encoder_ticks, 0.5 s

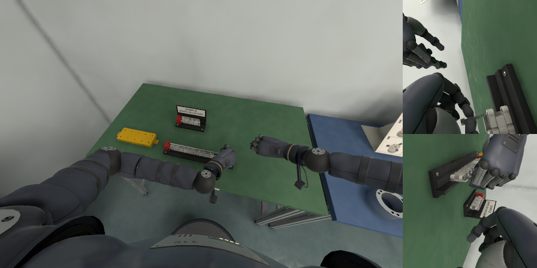R joints 77 69 -116 118 -17 -7 24, 493 -201 111, 76 6 -64, -7 100 0, 25, tips 15 19 124, 15 74 125, 7 44 74, -10 40 66, -22 39 59. L joints 45 21 -97 112 -23 -69 21, 455 -45 74, 79 21 -58, -31 95 -8, 0, tips 18 -37 107, 19 -52 108, 6 -44 68, -10 -42 60, -21 -40 55. Torso joints 769. Base. Head 7 54. Camera 123 8 651, 59 7 -81, 12 -99 0
2929,2829,728,3387,1854,1969,2318,25,15,19,124,15,74,125,7,44,74,-10,40,66,-22,39,59,2565,2288,944,3322,1790,1259,2290,0,18,-37,107,19,-52,108,6,-44,68,-10,-42,60,-21,-40,55,769,0,0,2048,2123,2658

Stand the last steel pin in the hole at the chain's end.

2928,2829,729,3386,1854,1970,2318,25,15,19,124,15,75,126,7,44,73,-10,40,65,-21,39,59,2567,2285,932,3313,1785,1260,2304,0,18,-39,106,20,-48,106,6,-44,68,-10,-42,60,-21,-40,55,769,0,0,2048,2123,2658
